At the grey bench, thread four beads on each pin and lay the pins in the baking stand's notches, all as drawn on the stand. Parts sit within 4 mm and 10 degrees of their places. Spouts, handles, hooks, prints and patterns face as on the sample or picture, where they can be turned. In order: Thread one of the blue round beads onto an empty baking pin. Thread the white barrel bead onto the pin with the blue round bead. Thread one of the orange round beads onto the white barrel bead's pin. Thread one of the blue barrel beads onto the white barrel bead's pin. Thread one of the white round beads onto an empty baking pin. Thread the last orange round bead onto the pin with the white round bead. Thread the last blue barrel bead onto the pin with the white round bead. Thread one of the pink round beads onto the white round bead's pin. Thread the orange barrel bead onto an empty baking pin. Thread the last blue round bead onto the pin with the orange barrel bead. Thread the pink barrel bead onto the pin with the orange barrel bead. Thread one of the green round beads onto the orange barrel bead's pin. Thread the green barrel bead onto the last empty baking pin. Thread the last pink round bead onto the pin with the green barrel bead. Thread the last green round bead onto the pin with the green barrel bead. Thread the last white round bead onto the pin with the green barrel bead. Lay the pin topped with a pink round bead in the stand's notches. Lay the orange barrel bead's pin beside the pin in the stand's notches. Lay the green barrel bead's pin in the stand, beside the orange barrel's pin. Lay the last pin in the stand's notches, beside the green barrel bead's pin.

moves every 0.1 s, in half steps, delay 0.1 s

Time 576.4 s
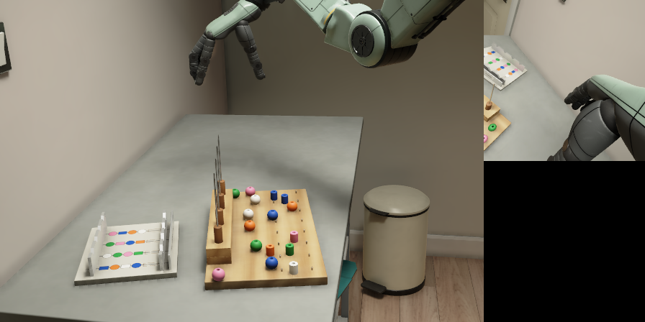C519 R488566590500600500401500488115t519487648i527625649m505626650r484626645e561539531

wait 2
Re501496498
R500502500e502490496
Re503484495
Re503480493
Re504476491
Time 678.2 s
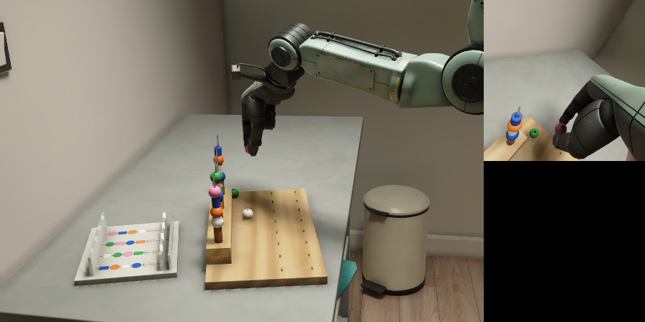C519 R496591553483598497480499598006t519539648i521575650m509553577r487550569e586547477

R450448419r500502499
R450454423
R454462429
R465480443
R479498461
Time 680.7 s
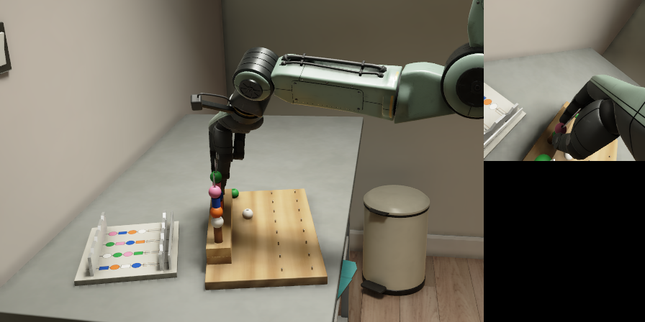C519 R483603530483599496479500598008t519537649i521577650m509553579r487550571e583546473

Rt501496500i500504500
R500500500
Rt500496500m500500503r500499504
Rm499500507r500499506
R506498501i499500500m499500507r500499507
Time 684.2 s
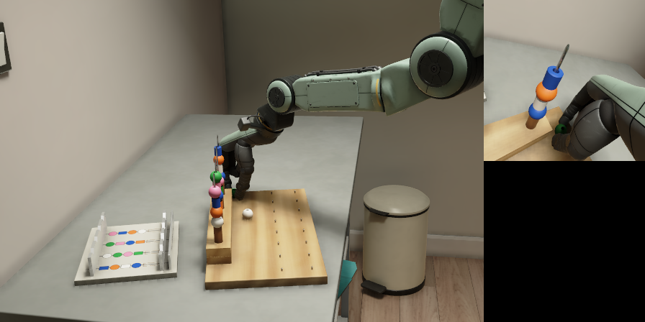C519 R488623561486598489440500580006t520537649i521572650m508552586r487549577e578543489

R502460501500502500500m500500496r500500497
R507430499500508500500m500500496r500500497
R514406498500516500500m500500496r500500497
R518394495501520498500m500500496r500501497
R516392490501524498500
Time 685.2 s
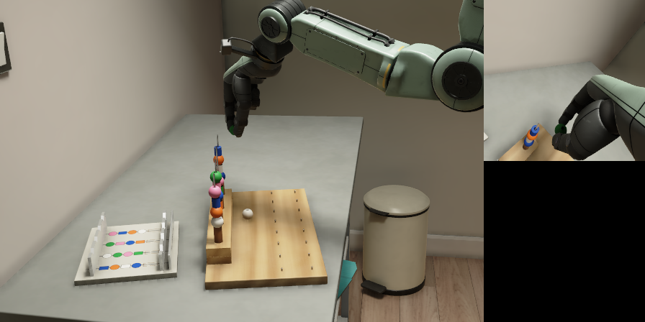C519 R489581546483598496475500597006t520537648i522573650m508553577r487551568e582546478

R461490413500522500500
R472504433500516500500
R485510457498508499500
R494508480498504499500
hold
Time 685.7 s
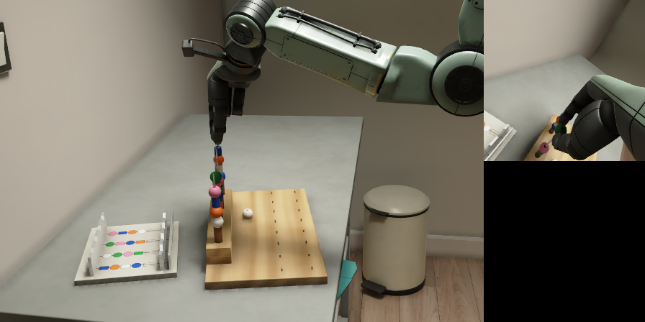C519 R483581531483599498488500599006t520537648i522573650m508554576r487551567e579545474

hold
hold
R500502500498500499500
R499504502496500500500
R499508502
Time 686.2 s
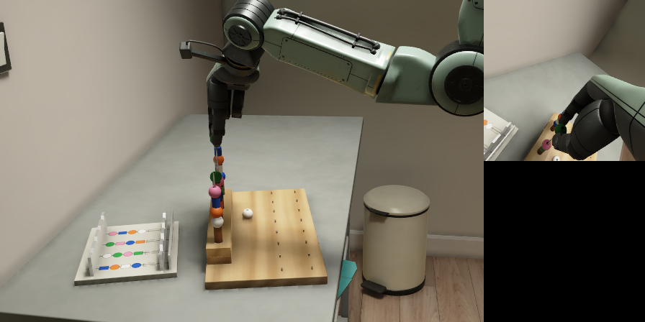C519 R483581530483599497488501599006t520537648i522573650m508554576r487551567e579545475

R501514503498500499500
R502524501
R500534500
R501550498
R501560498t501508498i500493498r500501500
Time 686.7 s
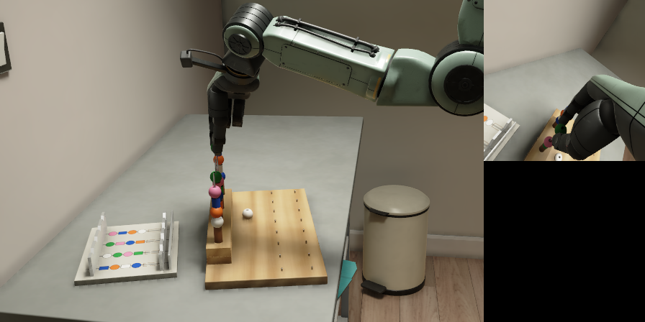C519 R483590531484599496488503599006t520537648i522573650m508554576r487551567e580546474

R500550500t500503499i500498499
R500532500t500499500i500501500r500499500
R500516500r500499500
Rt500499500
R500500500t500499500i500501500
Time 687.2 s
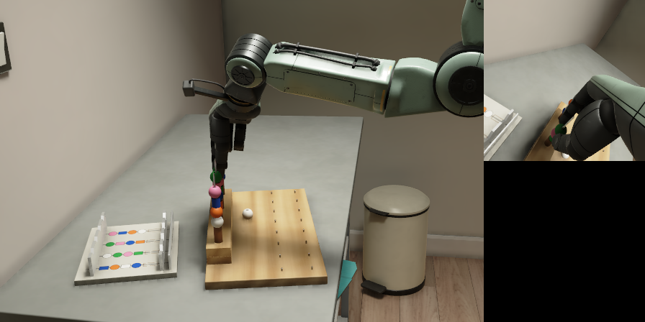C519 R483598531484599496488502599009t519536649i521574650m508554576r487550567e581546474

Rt500497500i500503500
Rt500495500i499506500m500500502r500499503
Rt500496500m500497505r500499506
Rt500499500m500499508r500497508
Rm500500505r500499507
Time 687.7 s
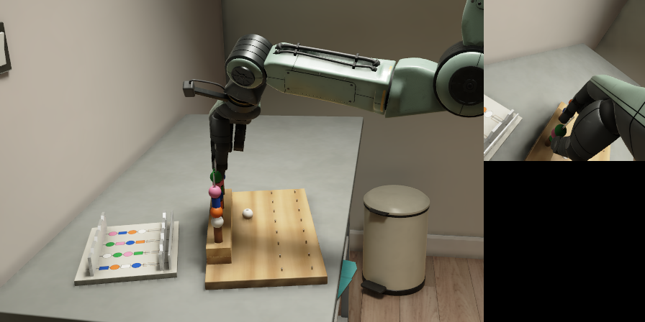C519 R483598531484599496488502599015t519531649i521580650m508552580r487549572e581546474

R509496500500504500500m500500503r500500506
R521492501501508503500m500500503
R539490503502516505500r500500503
R553492505501526507500m500500503
R550506506503530508500m500500503
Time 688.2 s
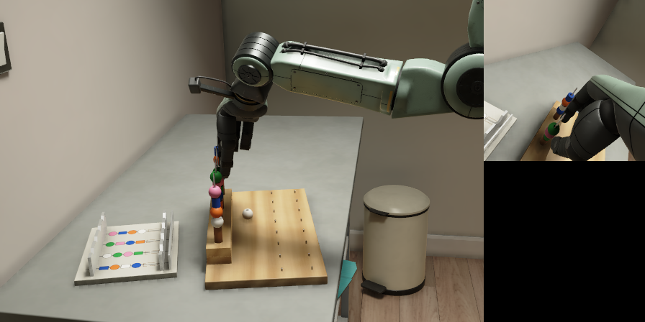C519 R490596531480598499501501600015t519532649i521581650m508552586r487548580e587547472

R539524505503530508500
R525546503501530507500m500501502
R513562502501530507500m500501502
R504568500504528506500
R500562500504526506500
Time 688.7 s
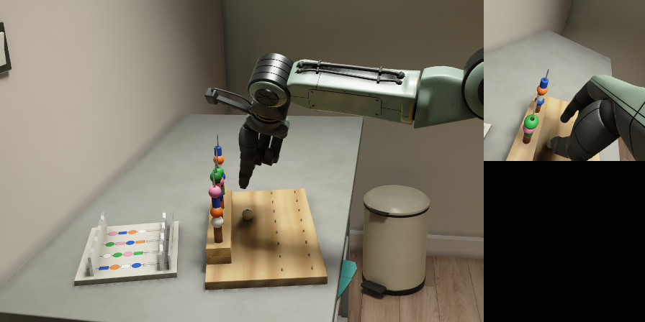C519 R496609533473596508529500596015t519532649i521581650m508552589r487548580e588547471

R501548498502520505500
R501532498501512503500
R500516500499506502500
hold
hold
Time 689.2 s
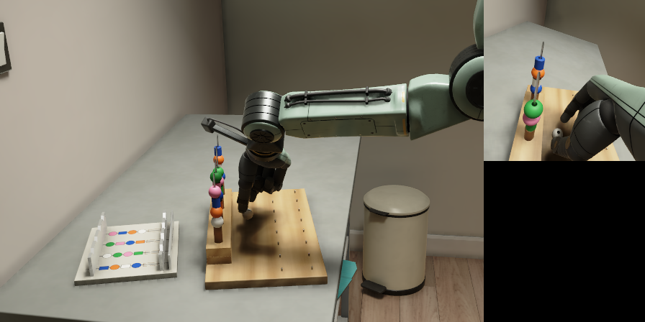C519 R496617533471595512539501592015t519532649i521581650m508552590r487548580e585547472

hold
R500506500
R499514502
R499520502
R501524503501500498500t500502500i500498500
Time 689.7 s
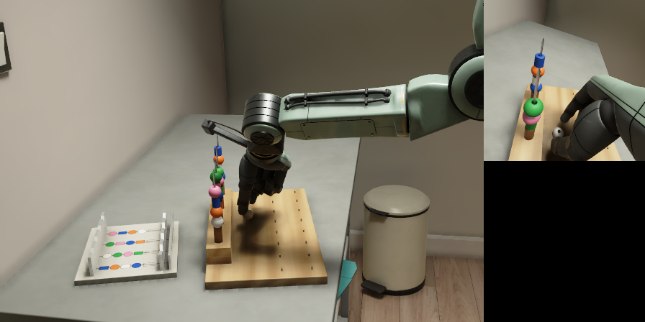C519 R496619533471595511539501592015t519532649i521581650m508552590r487548580e584547472

R501520503t500505500i500495500
R499516502i500495500
Rt500504500i500495500
Rt500504500i500495500
Rt500504500i501495500
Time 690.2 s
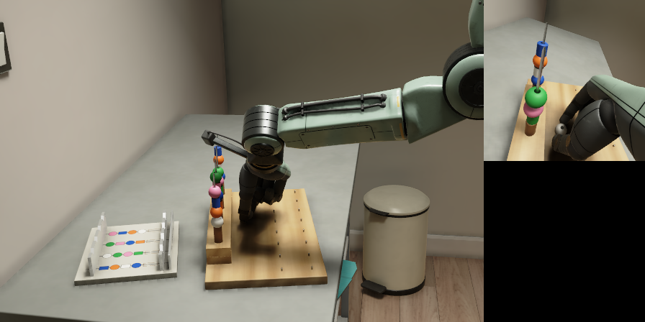C519 R496623533472595512539500592008t519536649i521575650m508552590r487548580e583546472

Rt500501499i500498499
Rt501505498i501495498m500500498r500500498
Rt501509497i501491497m500499496r500500496
R500500500t501511497
R500486500m500500496r500500496
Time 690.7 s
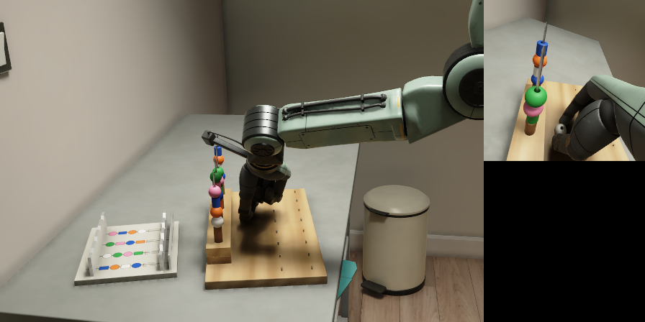C519 R496623533472595512539500592006t520537648i521573650m508552587r487548576e583546472

R499464502t500508498i501493498m500500496r500500497
R494436499500498500500t500504499i501496499m500500496r500500497
R486414496500496500500i500497499m500500496r500500497
R478404494500496500500r500501498
R475404492500494500500t500505499i500495499m500501497r500501498
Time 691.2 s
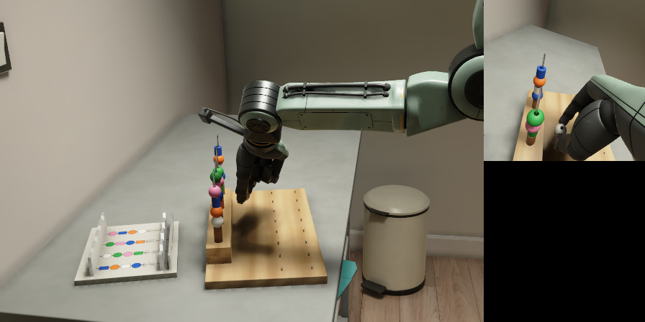C519 R494604533471595511537500593007t520537648i521574650m508552581r487549572e585547472

R470402493500492500500t501506499i501494499r500501498
R470406493500492500500t501507498i501492498m500501497r500501498
R472420493500494500500t501509498m500501497r500501498
R477442493i502491497r499501498
R474470494500498500500r499501498
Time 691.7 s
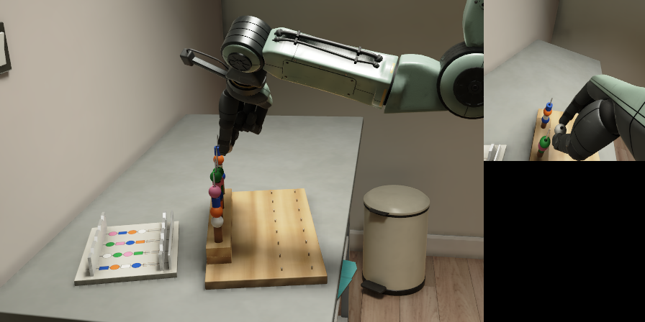C519 R487583531471595510532500595007t520537648i521573650m508554577r487550569e579545473

R475496492t501506498i501495498m500500499r500501498
R485504495t500504499i500498499m500500501r500501500
Rm500499502r500500502
Rm500499503r500499503
Rm500499503r500499503
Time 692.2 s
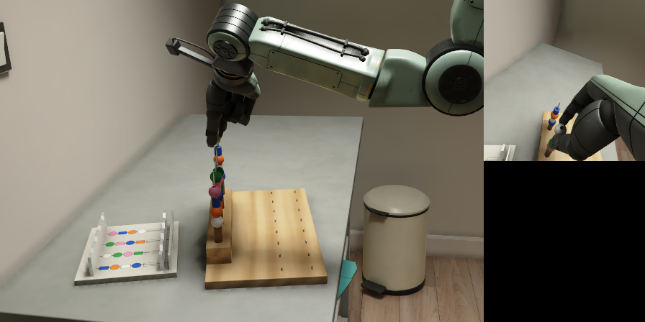C519 R483581530471595510531500595007t520537648i521574650m508553578r486551569e576545473

hold
hold
R497500501
R496500503
hold
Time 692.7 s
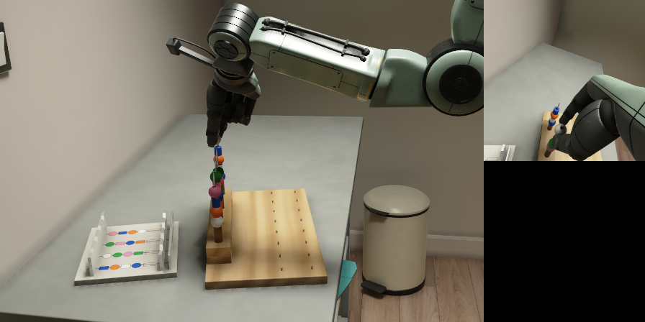C519 R482581530471595510531500595007t520537648i521574650m508553580r486550571e575545473

hold
hold
R502502501498500499500
R503504504
R503506504496500498500
R502510501
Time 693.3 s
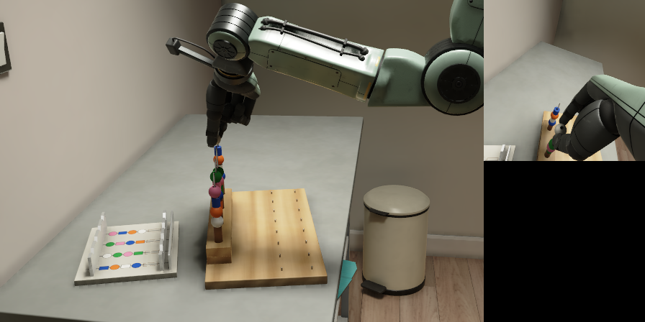C519 R483582531471595508531501595007t520537648i521574650m509553580r486550571e575545474

R502514501
R502520501
R500532500
R500544500t501503500
R500540500t500501500i500499500
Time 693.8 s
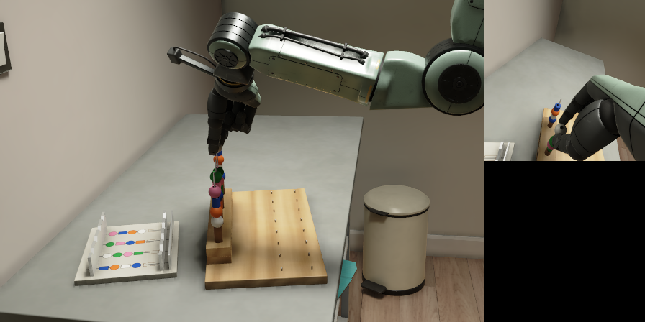C519 R483590531472596507531502595007t520537648i521574650m509553580r486550571e576545474

R500528500t500499500i500501500
R503514499
Rt500499500i500501500
R500498500t500499500i500501500
Rt500497500i500503500
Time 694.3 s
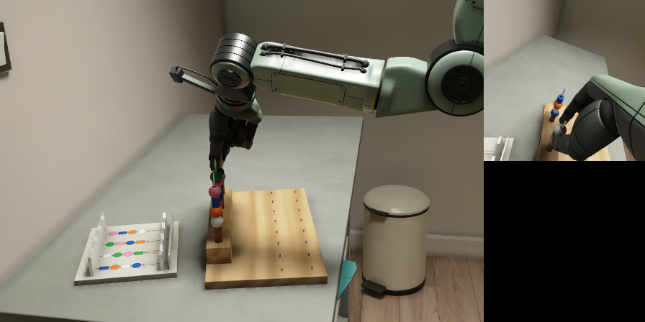C519 R483593531472596508531502595009t519536649i521575650m508553580r486550571e577545473

hold
Rt500497500i499503500m500500503r500499504
R500500500i499503500r500499506
R503500499r500499506
R513494495m500500503r500499504
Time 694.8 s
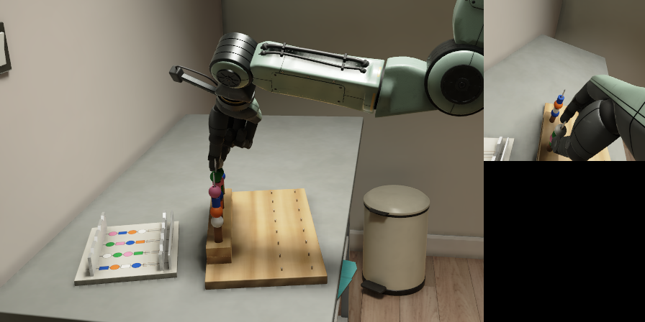C519 R483593531472596507531502595014t519532649i521580650m509553583r486549576e577545473

R528486493499500502500r500499503
R539482503501502507500m499500503
R546480515506504512500m499500503
R541480530512508517500
R533484542512510521500m500500503
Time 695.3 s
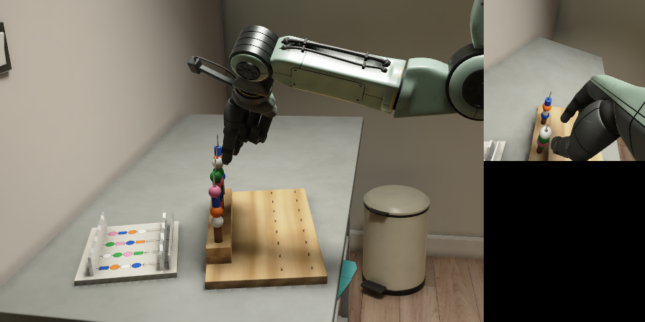C519 R492589533465593511533501594015t519532649i520581650m508552587r486548579e588547471

R527488537508506515500
R521490525506502507500m500500502
R512494512503502504500
hold
hold
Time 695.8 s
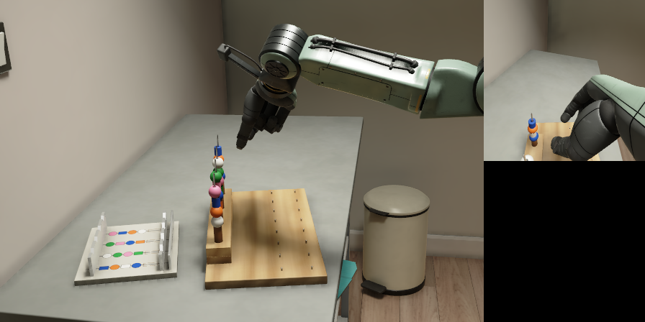C519 R497586540457588517537500593015t519532649i520581650m508552589r486548579e594548469

hold
hold
R500498500
hold
Re500508500
Re497516501
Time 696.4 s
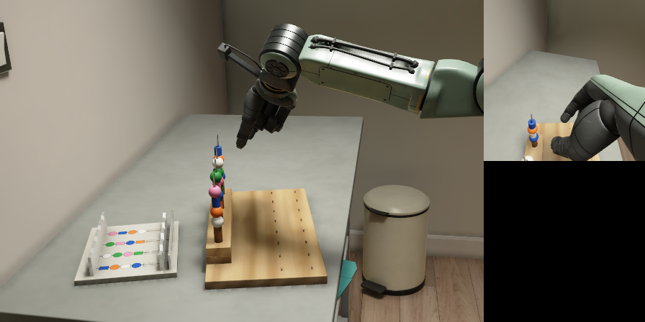C519 R497586540457588518537499593015t519532649i520581650m508552589r486548579e594548470

Re497518501
Re497520501
R500498500e497522501
Re495526502
Re495528502
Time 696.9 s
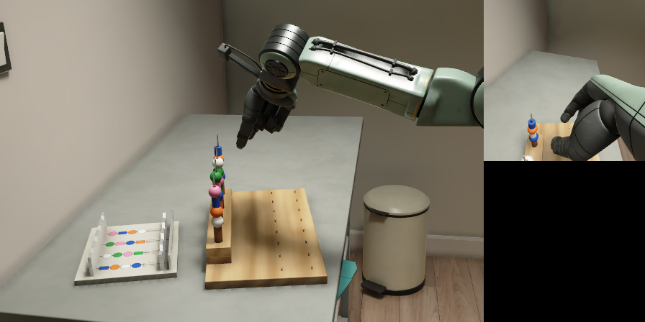C519 R497586540457588518537499593015t519532649i520581650m508552589r486548579e593554470

Re492532503
Re492534503
Re489536504
Re489538504
Re487538505
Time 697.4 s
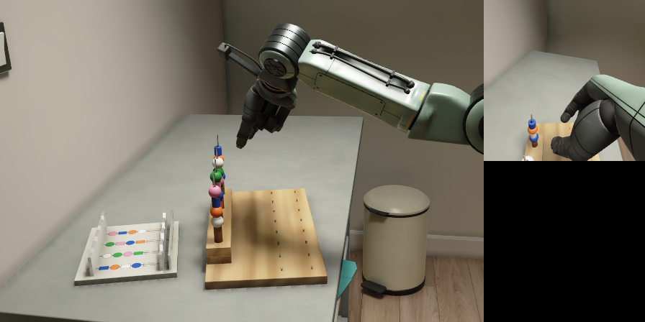C519 R497586540457588518537499593015t519532649i520581650m508552589r486548579e591564471

Re487538505
Re484538506
Re484538506
Re484538506
Re481538507
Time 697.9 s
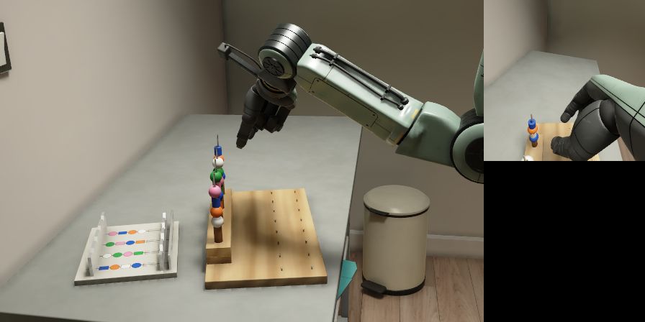C519 R497586540457588518537500593015t519532649i520581650m508552589r486548579e587574472

Re480538508
Re480538508
Re479536508
Re479536508
Re478536509
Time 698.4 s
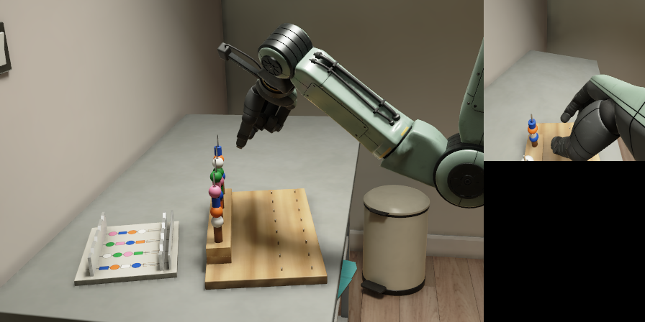C519 R497586540457588518537500593015t519532649i520581650m508552589r486548579e581585474

Re476536509
Re475534510
Re475534510
Re473534510
Re473532510
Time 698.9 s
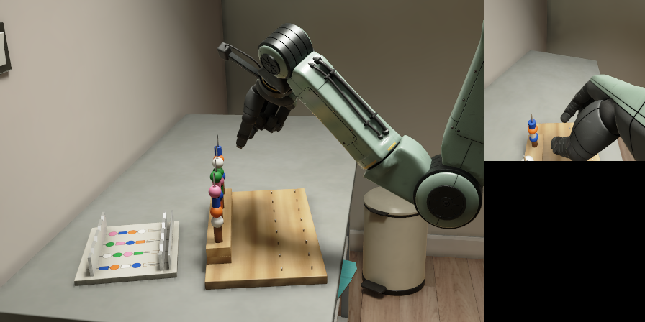C519 R497586540457588518537499593015t519532649i520581650m508552589r486548579e574594477

Re476526509
R500502500e481520507
Re484518506
Re487514505
Re489512504
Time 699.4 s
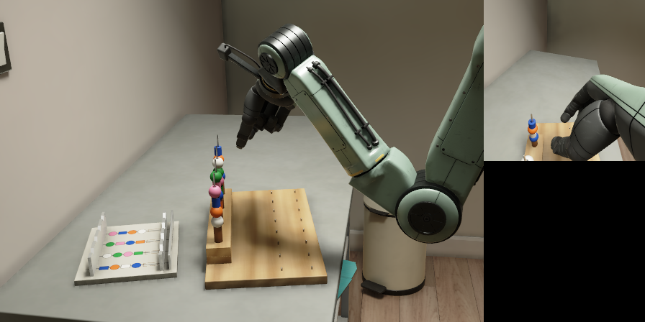C519 R497586540457588518537500593015t519532649i520581650m508552589r486548579e569600479

hold
Re495506502
hold
hold
hold
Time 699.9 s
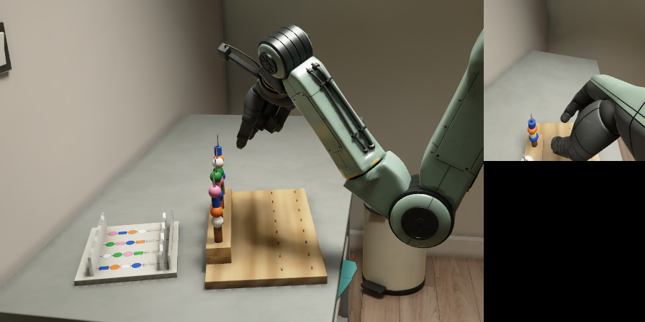C519 R497586540457588518537499593015t519532649i520581650m508552589r486548579e567601480

hold
Rt500499501i500501501m500500501
Rt500490502i500512502m499502508
Rt500475503i502523503m498514537
Rt500463500i505533500m498547556
Rt500465497i509532497m499563548
Ri507522496m502558524
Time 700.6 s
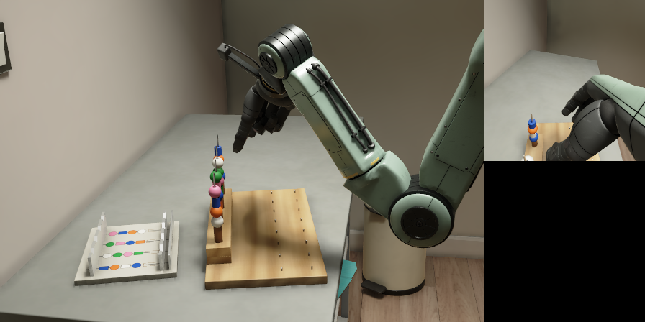C519 R497586540457588518537499593072t519502651i524610652m506577638r486548579e568601479

Ri505511497m503533504
Ri502503499m502515500
hold
hold
hold
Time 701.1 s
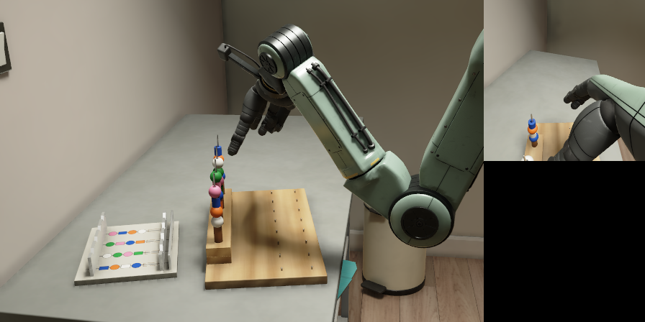C519 R497586540457588518537499593115t519488648i530625649m508626650r486548579e568601479

hold
R500502496502500501500t500507501i500493501m500496500
R500504491503500504500t500511501i500490501m500493500
R501506483502502505500t500513501i500488501m500490500
R501510474503504508500t500511500i501489500m500489500
R503512466506504510500t500511500i501490500m500489500
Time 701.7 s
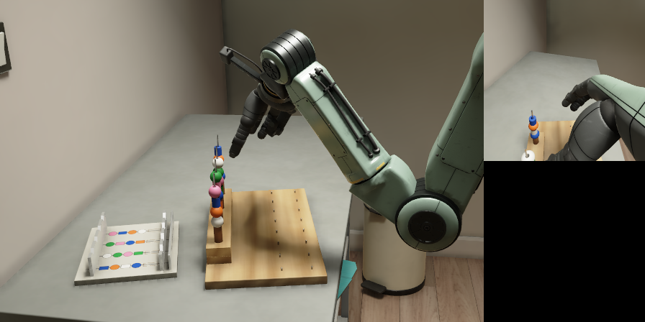C519 R497587536454586520539499592093t519501649i530612650m508616650r486548579e571603477

R504516458509504513500t500511500i500489500m500489500
R504518455508506515500t500511500i500489500m500489500
R502518454508506515500t500511500i500489500m500489500
R500518453508506515500t500510500i500489500m500489500
R503518453508506515500t500509500i500489500m500489500
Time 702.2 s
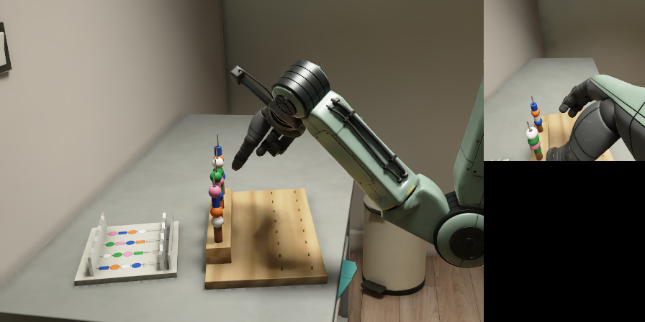C519 R497591525444577530544497590060t519518649i531595650m508598650r486548579e584606469

R503520453506506516500t500508500i500489500m500489500
R502518454506506516500t500509500i500489500m500488500
R502518454508506515500t500509500m500488500
R502520454508504515500t500510500i500494500m500489500
R500520453508504515500t500504500i500495500m500495500
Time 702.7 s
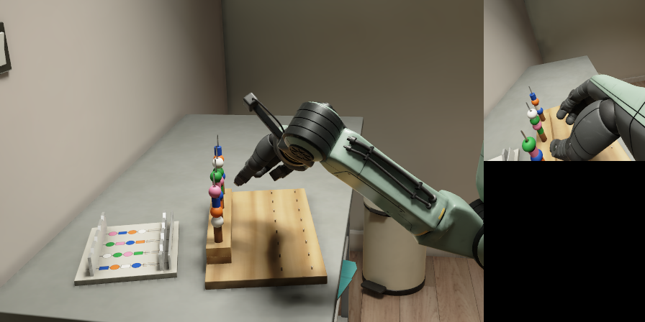C519 R498596512435565540550497587031t519531649i531580650m508580650r486548579e595608467

R502520454507506514500t500504500m500497500
R502518454507506514500t500502499i500497499
R502518454508506515500t501507498i499496499m500496499r500501498
R500520453508504515500t500501500i500500499m500499500r500500501
R500520453507504514500i500501500r500500501
